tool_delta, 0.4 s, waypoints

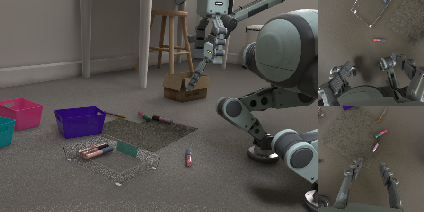R 134 222 1191, -38 92 13, 25 -4 97, 53. L 125 95 829, 0 100 0, -21 0 98, 116. Camera 391, 1 25 97, 100 -5 0

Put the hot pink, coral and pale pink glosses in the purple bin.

R493498552486522521487 L500500500
